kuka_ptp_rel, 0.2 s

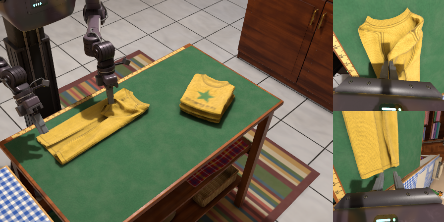R joints -41 34 -13 134 12 -49 -64, 375 -223 76, 66 0 -75, 75 0 66, 26. L joints -14 12 -35 119 34 -84 -106, 369 82 38, 26 -9 -96, 91 -30 27, 3. Torso joints 785. Base. Camera 1338 -623 1121, -49 53 -69, 69 72 6

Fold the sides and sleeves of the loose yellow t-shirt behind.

R: PTP_REL {A1 -0.05, A2 0.02, A3 0.16, A4 0.11, A5 -0.21, A6 -0.08, A7 0.16}
L: PTP_REL {A1 -7.71, A2 -3.39, A3 4.32, A4 3.04, A5 -2.73, A6 8.83, A7 -5.36}
L: GRIP(2.5)
